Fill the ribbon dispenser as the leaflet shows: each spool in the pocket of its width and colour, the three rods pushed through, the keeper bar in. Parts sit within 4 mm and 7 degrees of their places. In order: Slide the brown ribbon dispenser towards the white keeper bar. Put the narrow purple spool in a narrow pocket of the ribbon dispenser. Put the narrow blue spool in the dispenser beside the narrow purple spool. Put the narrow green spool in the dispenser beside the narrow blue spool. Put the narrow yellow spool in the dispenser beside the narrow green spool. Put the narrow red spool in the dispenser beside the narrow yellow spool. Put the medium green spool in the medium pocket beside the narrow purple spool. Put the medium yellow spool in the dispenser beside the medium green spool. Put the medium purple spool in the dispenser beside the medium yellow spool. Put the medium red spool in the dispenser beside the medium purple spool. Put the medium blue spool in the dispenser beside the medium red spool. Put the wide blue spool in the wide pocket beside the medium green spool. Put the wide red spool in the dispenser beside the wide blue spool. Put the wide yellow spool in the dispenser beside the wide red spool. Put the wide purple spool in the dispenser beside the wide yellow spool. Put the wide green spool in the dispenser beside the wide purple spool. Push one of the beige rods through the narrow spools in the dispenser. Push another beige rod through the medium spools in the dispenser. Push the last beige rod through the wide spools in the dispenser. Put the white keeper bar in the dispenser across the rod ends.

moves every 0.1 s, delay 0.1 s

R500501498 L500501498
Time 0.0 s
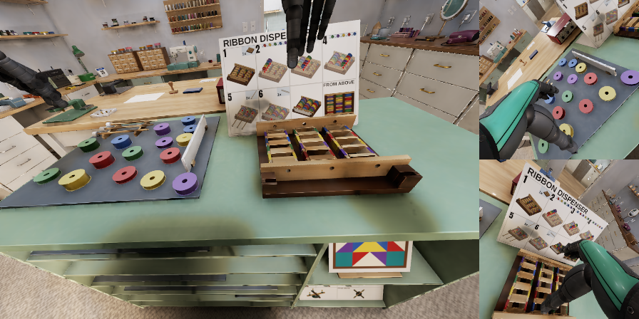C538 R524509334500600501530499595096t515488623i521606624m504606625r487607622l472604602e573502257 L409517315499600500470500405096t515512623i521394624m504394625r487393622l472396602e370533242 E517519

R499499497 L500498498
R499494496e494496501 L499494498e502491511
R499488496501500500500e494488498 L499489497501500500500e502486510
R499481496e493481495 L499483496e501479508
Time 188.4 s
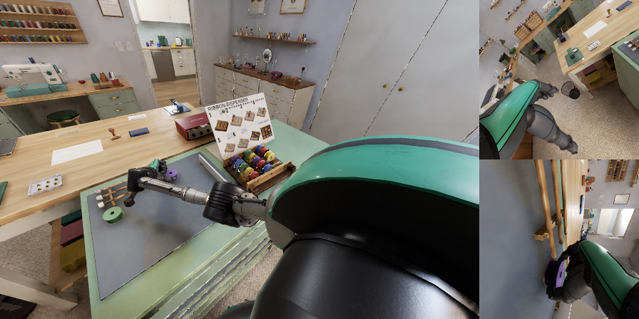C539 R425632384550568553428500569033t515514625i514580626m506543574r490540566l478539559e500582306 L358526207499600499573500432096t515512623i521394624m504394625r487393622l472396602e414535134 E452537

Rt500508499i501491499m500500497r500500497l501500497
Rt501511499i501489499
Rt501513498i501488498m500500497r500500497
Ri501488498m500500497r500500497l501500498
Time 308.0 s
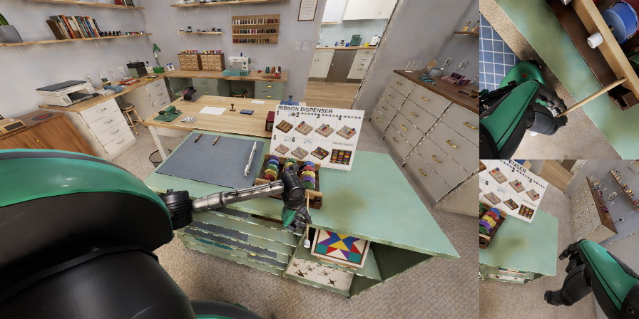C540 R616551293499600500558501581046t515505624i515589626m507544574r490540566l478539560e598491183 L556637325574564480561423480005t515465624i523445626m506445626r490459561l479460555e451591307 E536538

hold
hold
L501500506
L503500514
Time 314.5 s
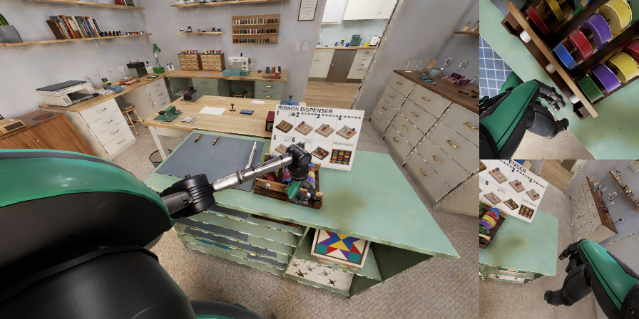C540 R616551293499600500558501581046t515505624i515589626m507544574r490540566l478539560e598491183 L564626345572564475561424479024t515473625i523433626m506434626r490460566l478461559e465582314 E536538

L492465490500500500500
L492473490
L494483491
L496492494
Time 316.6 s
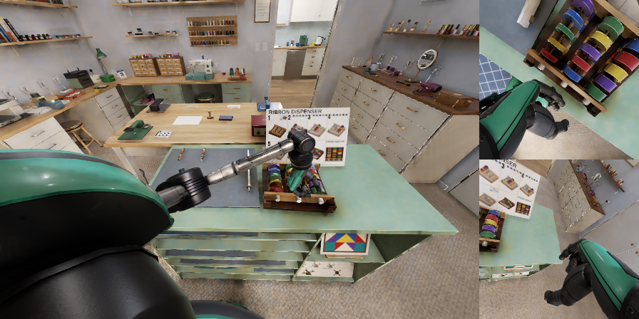C540 R616551293499600500558501581046t515505624i515589626m507544574r490540566l478539560e599491183 L561614341572564475561423479025t515473624i523433626m506434626r490460566l478461559e463581316 E536538

B497557460
L508503497 B496555463
B498547467
B499539471
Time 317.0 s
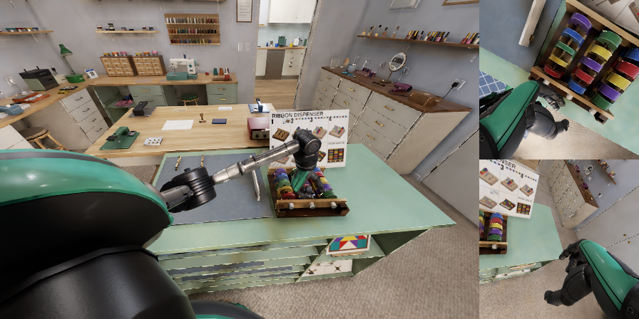C540 R622550292500600500558500581046t515505624i515589626m507544574r490540566l478539560e609494181 L568614341573564475560423480025t515473624i523433626m506434626r490460566l478461559e475580314 E536538

B499532475
B499524480
B498516485
B497508490
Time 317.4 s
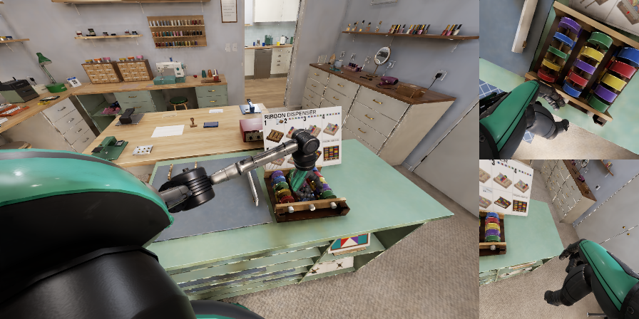C540 R618552293498600500558501581046t515505624i515589626m507544574r490540566l478539560e599492182 L562614341572565475561424480025t515473625i523433626m506434626r490460566l478461559e463580315 E536538

hold
hold
hold
hold
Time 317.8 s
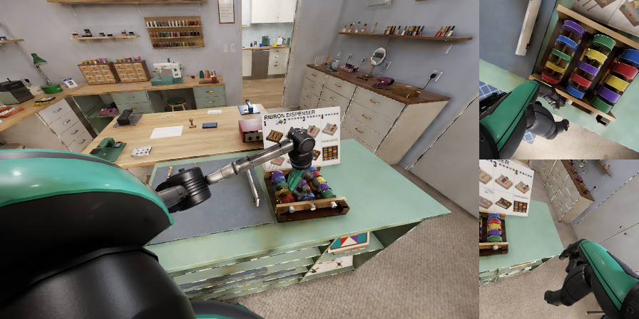C540 R616551293499600500558500581046t515505624i515589626m507544574r490540566l478539560e599491183 L561614341572564475561423479025t515473624i523433626m506434626r490460566l478461559e463581316 E536538

hold
hold
hold
hold
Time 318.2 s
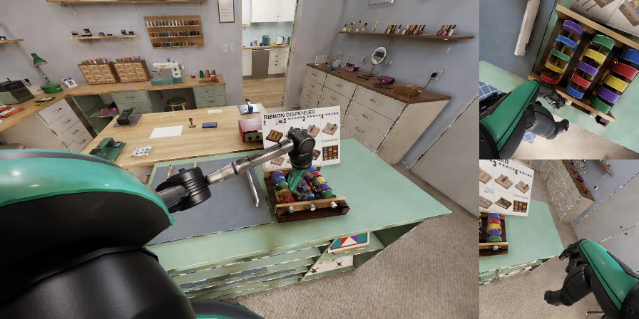C540 R616551293499600500558501581046t515505624i515589626m507544574r490540566l478539560e599491182 L561614341572564475561423479025t515473624i523433626m506434626r490460566l478461559e463581315 E536538

hold
hold
R500502498 L496500502503505500500 B500500500
L492500506506510500500
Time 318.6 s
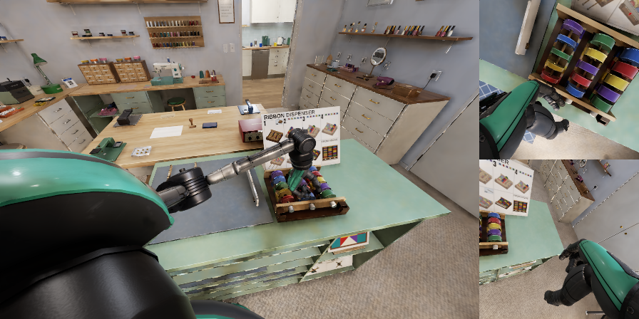C540 R617551293499600500558501581046t515505624i515589626m507544574r490540566l478539560e599491183 L561614342572565474560424477025t515473625i523433626m506434626r490460566l478461559e463580316 E536538

L486499511511516499500
L482499514514522498500
L479499517517527498500
L477499520518530498500
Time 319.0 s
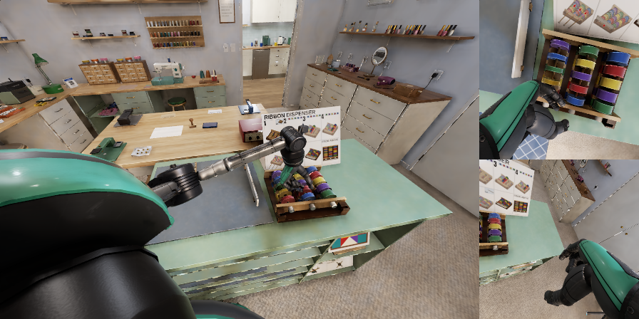C540 R616551293499600500558501581046t515505624i515589626m507544574r490540566l478539560e599491183 L554614348564569466547430446025t515473625i523433626m506434626r490460566l478461559e454578319 E536538

L476500521519530499500
L477500521520530499500
L477501520520531498500
L477501519519531498500e484489504
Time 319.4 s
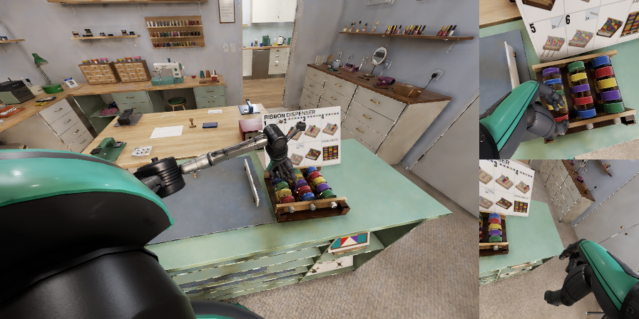C540 R616551293499600500558501581046t515505624i515589626m507544574r490540566l478539560e599491183 L544614357548578461513449415025t515473625i523433626m506434626r490460566l478461559e442574320 E536538

L476501519519531498500
L476501520520530498500
L476502519520530498500
L476503519519531498500
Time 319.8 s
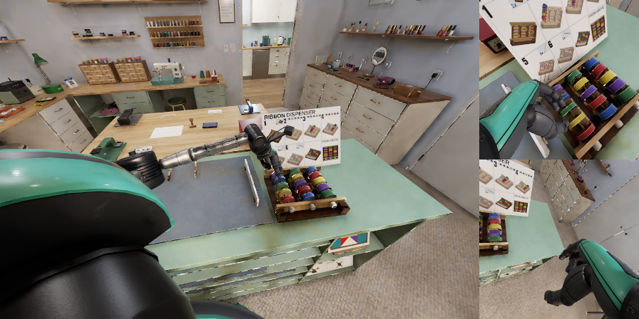C540 R616551293499600500558501581046t515505624i515589626m507544574r490540566l478539560e599491183 L534615366533588465471475408025t515473625i523433626m506434626r490460566l478461559e430569320 E536538

L476503519519531498500
L476503518520530498500
L476504518520530498500
L475505518520531498500
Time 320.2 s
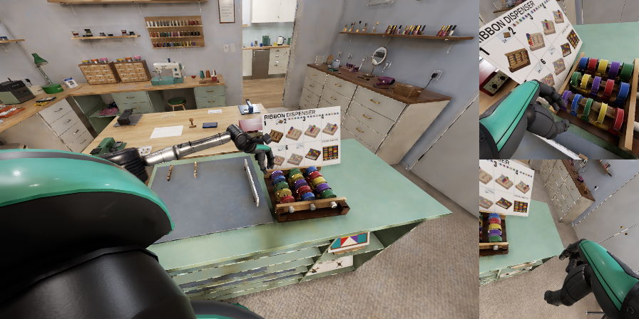C540 R616551293499600500558501581046t515505624i515589626m507544574r490540566l478539560e599491183 L524616375523595478432499426025t515473625i523433626m506434626r490460566l478461559e422565319 E536538

L475505518520531498500
L475505517519530498500
L477506515518528498500
L480506512515524498500
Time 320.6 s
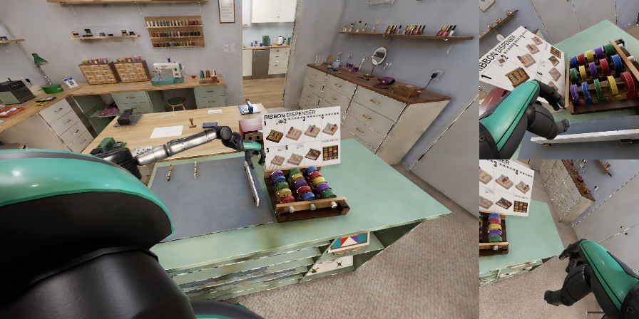C540 R616551293499600500558501581046t515505624i515589626m507544574r490540566l478539560e599491183 L514618384520598495408517464025t515473625i523433626m506434626r490460566l478461559e420565317 E536538

L485505508511518499500
L490503504508512499500
L494501501505506500500
hold
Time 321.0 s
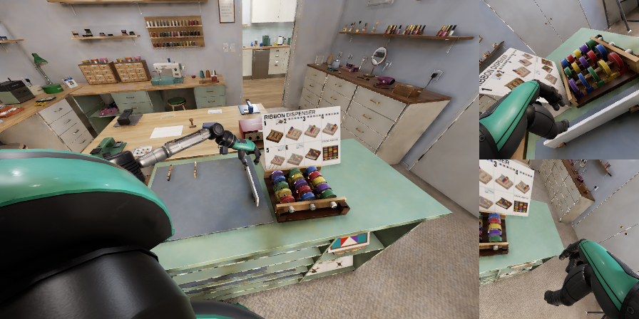C540 R616551293499600500558501581046t515505624i515589626m507544574r490540566l478539560e599491183 L510620388521598503403521485025t515473625i523433626m506434626r490460566l478461559e422567317 E536538

hold
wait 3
L500499498
hold
hold
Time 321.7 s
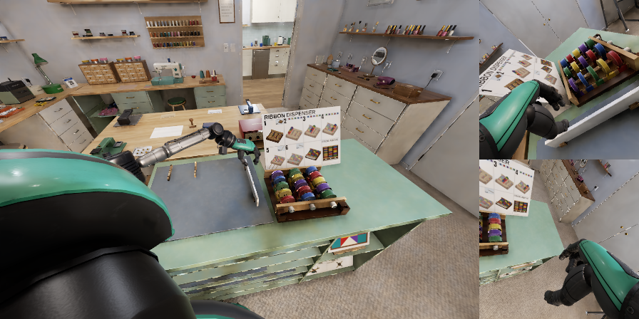C540 R616551293499600500558501581046t515505624i515589626m507544574r490540566l478539560e599491183 L510619388520598503403521485025t515473625i523433626m506434626r490460566l478461559e422567317 E536538

hold
L497508498
L495517499500499500500
L494524499500498499500
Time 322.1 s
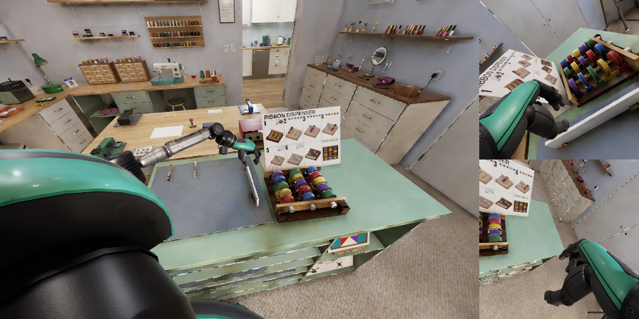C540 R616551293499600500558501581046t515505624i515589626m507544574r490540566l478539560e599491183 L509622388520598503403520485025t515473625i523433626m506434626r490460566l478461559e423569317 E536538

L494525499
L495522498
L497518497
L498514498e524507507
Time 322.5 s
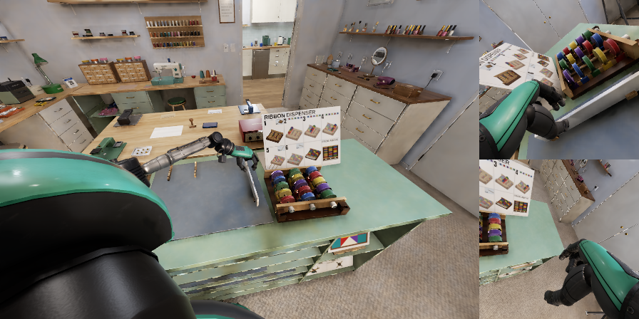C540 R616551293499600500558501581046t515505624i515589626m507544574r490540566l478539560e599491183 L508631388521598503404521483025t515473625i523433626m506434626r490460566l478461559e425573315 E536538

L499511497
L498505498
hold
L498500498
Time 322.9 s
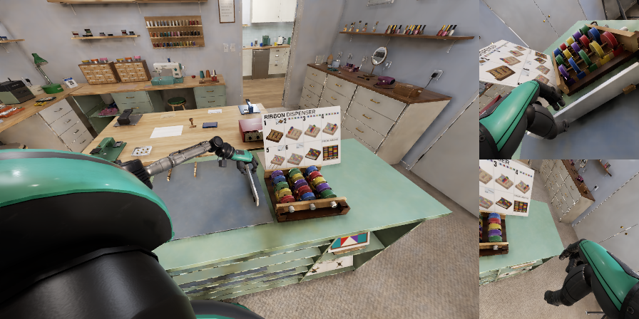C540 R616551293499600500558501581046t515505624i515589626m507544574r490540566l478539560e599491183 L508635388521598503404521483025t515473625i523433626m506434626r490460566l478461559e425573315 E536538

hold
Lt500496500i500504500m500504500
Lt500494500i500507500m500506500
Lm500506500
Lt500495500i500507500m500506500
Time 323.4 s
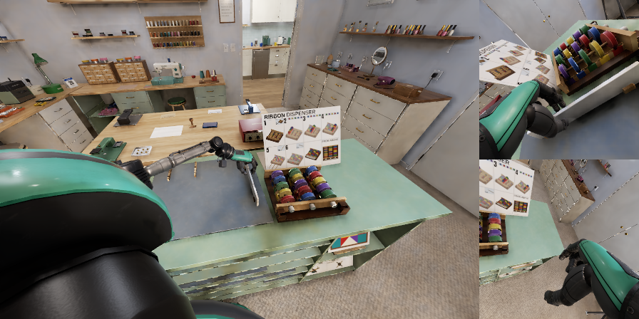C540 R616551293499600500558501581046t515505624i515589626m507544574r490540566l478539560e599491183 L508635389521598503404521483015t515468625i524439626m506439626r490460566l478461559e425573315 E536538

Lt500495500i500507500m500506500
Lt500495500i500507500m500506500
Lt500495500i500507499m500506499
Lt500498499i500503499m500502499
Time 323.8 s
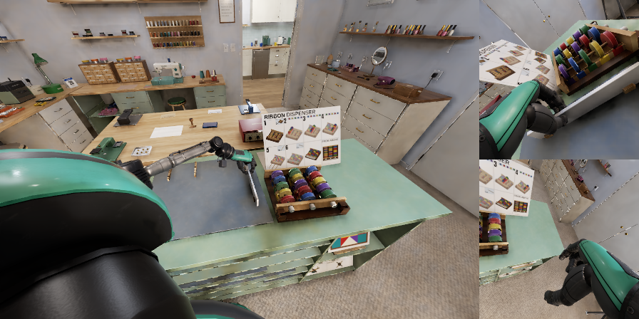C540 R616551293499600500558501581046t515505624i515589626m507544574r490540566l478539560e599491183 L508635389521598503404521483005t515465625i524445626m506445626r490460566l478461559e425573316 E536538

Lt501491497i499505498m500504498r500500499l501500499
Lt502483493i498508496m499507496r500500497l501500497
Lt502479492i497510496m499509495
Lr500500497
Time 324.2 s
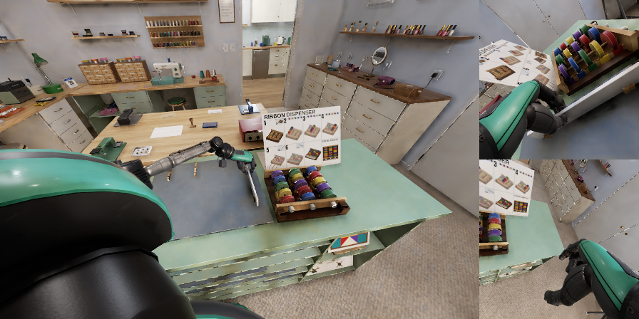C540 R616551293499600500558501581046t515505624i515589626m507544574r490540566l478539560e599491183 L508635389521598503404521483003t515463624i524446626m506445625r490460564l479461557e425573315 E536538

L499499497i497511496m499510495r500500497l501499498
Ll501499498
Lr500500497l501499498
Lm500509496r500499497l500500498
L498495498499500500500
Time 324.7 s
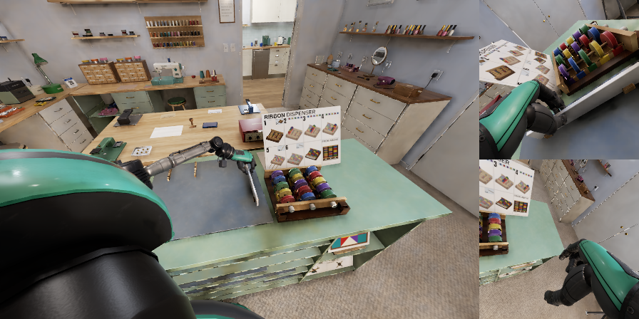C540 R616551293499600500558501581046t515505624i515589626m507544574r490540566l478539560e599491183 L508635388521598503404521483002t515463624i523446626m506446625r490460560l479460554e425573315 E536538

L498490498497500499500r500499497l500500498
L498484498497500499500
L499481498
L499480498t503480492r500499499l500499499
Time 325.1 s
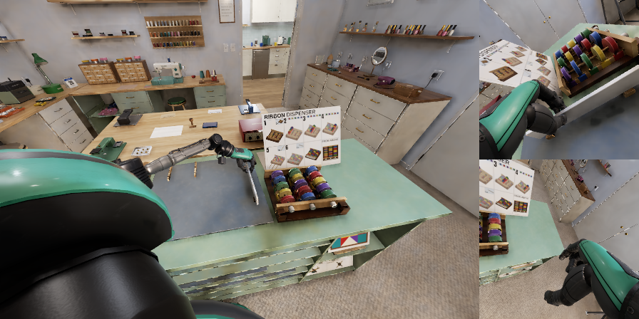C540 R616551293499600500558501581046t515505624i515589626m507544574r490540566l478539560e599491183 L508631388522598500404521483002t515463624i523446626m507446625r490459557l479460552e425571316 E536538

L498484498
L498490498
Lm499509495r500499499l500499499
hold
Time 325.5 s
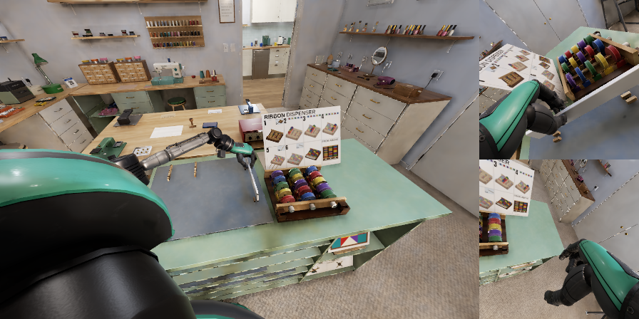C540 R616551293499600500558501581046t515505624i515589626m507544574r490540566l478539560e599491183 L508625389522598500404521483002t515463624i523446626m507446625r490458557l478459551e423569317 E536538

L498500497
L498498497
L499491497500499500500
L501482495500497500500
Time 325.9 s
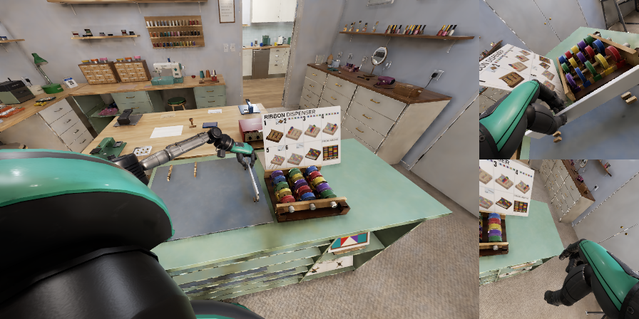C540 R616551293499600500558501581046t515505624i515589626m507544574r490540566l478539560e599491183 L508625388522598500404521483002t515463624i523446626m506446625r490458556l478458551e423569317 E536538

L508477488499491501500
L516477480498485502500
L523483472497480502500
L527489468497476502500
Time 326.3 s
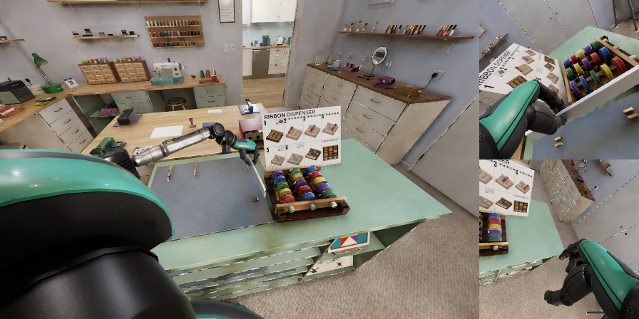C540 R616551293499600500558501581046t515505624i515589626m507544574r490540566l478539560e599491183 L513616383519598501407519469002t515463624i523446626m506446625r490458556l478458551e417563316 E536538

L530493465497474502500
L532493465497473502500
L533494464496471502500
L536496461496469503500
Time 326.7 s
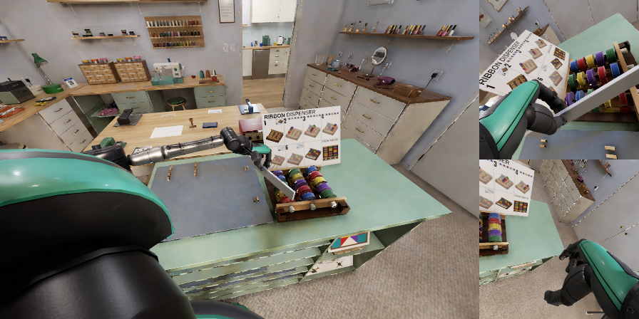C540 R616551293499600500558501581046t515505624i515589626m507544574r490540566l478539560e599491183 L526613369516599503424514436002t515463624i523446626m506446625r490458556l478458551e420565317 E536538

L539497458496466503500
L541498456496465503500
L541500456496465503500
L540502457496467504500
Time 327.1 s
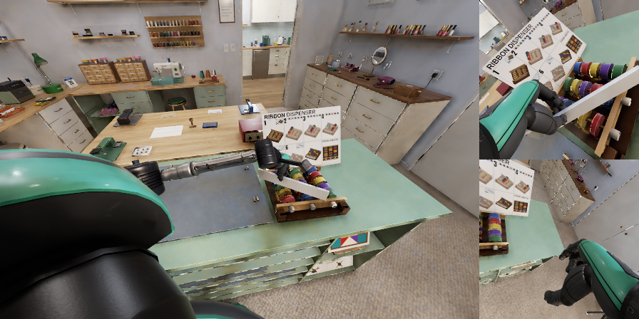C540 R616551293499600500558501581046t515505624i515589626m507544574r490540566l478539560e599491183 L542611353511599503462507408002t515463624i523446626m506446625r490458556l478458551e444580316 E536538

L537504459496469504500
L531506464496474504500
L524510470497480503500
L515513480498487502500
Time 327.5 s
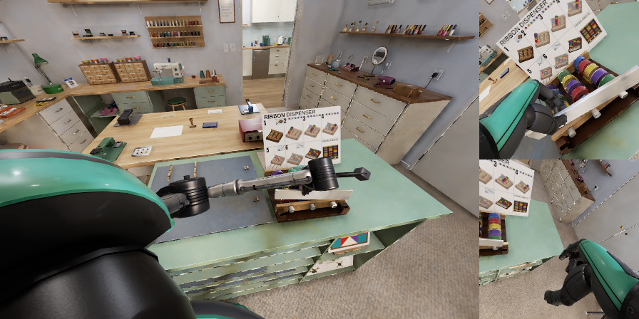C540 R616551293499600500558501581046t515505624i515589626m507544574r490540566l478539560e598491183 L556613338506600501503501400002t515463624i523446626m506446625r490458556l478458551e470585310 E536538

L507515489499493501500
L501511495
hold
hold
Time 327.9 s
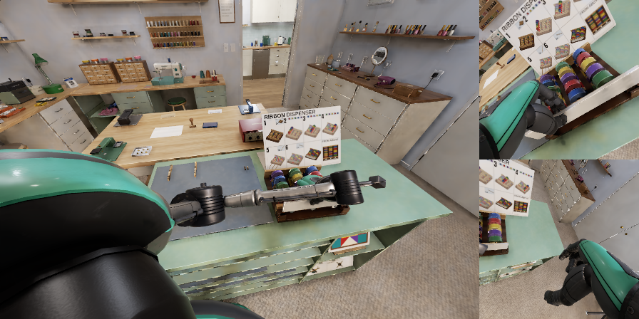C540 R616551293499600500558501581046t515505624i515589626m507544574r490540566l478539560e599491183 L559618334505600501512500401002t515463624i523446626m506446625r490458556l478458551e474587307 E536538

hold
hold
hold
hold
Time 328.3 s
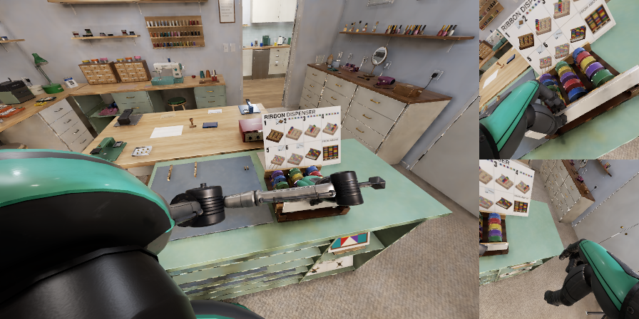C540 R616551293499600500558501581046t515505624i515589626m507544574r490540566l478539560e599491183 L559618334505600501512500401002t515463624i523446626m506446625r490458556l478458551e474587307 E536538

L500500498
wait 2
L500507500
L501515502501501500500
L501518502
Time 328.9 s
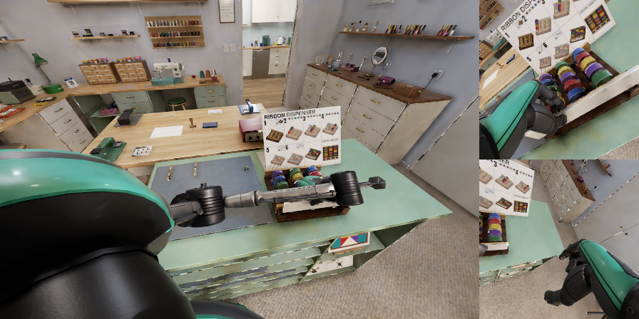C540 R616551293499600500558501581046t515505624i515589626m507544574r490540566l478539560e599491183 L559620335505600501512500401002t515463624i523446626m506446625r490458556l478458551e474587306 E536538

L500517502501501499500
L500513500
L499508499
L499505498501500500500
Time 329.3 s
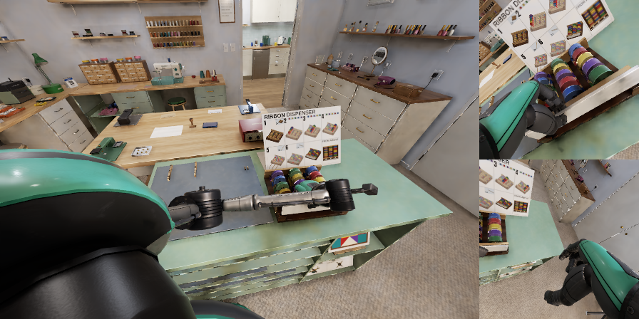C540 R616551293499600500558501581046t515505624i515589626m507544574r490540566l478539560e599491183 L559626336505600501510501401002t515463624i523446626m506446625r490458556l478458551e472589305 E536538

L499505499t502480492m499508496r499499500
L500503499501500500500
L500501499502500500500
L500500499504500500500
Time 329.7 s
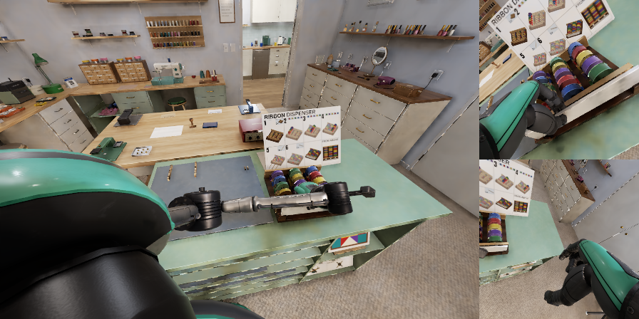C540 R616551293499600500558501581046t515505624i515589626m507544574r490540566l478539560e599491183 L559628336505600503510502401002t515463624i523446626m506446625r490457556l478458551e472589305 E536538

L500500500505500500500
L499500500506500501500e509493503
L499500499506500501500
L499502498505500500500
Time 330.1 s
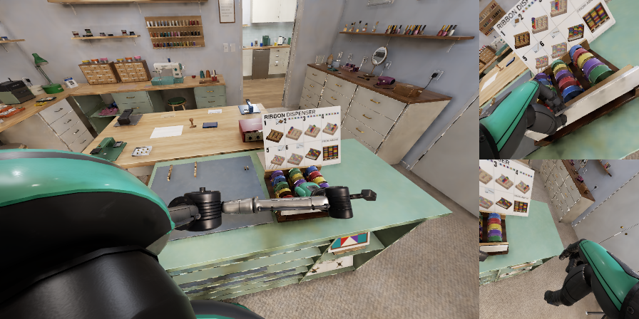C540 R616551293499600500558501581046t515505624i515589626m507544574r490540566l478539560e599491183 L559628337504599510510509401002t515463624i523446626m506446625r490457556l478458551e472588306 E536538

L500504496
L500505495
L500505496
L500503497
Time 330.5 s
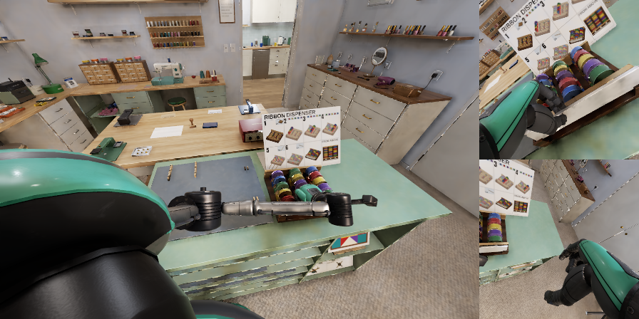C540 R616551293499600500558501581046t515505624i515589626m507544574r490540566l478539560e599491183 L559629336505599513510512401002t515463624i523445626m506445625r490457556l478458551e472589305 E536538

hold
hold
L499503497504500501500
L499506496508499502500
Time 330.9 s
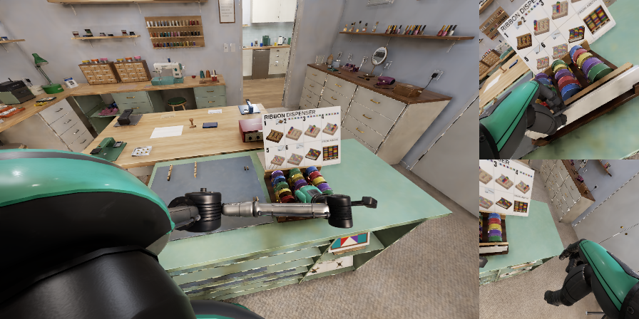C540 R616551293499600500558501581046t515505624i515589626m507544574r490540566l478539560e599491183 L559630336505599513510513401002t515463624i523445626m506445625r490457556l478458551e472589305 E536538

L500509495511499502500
L500510495512499502500
L500509496511500502500
L500507496508500502500
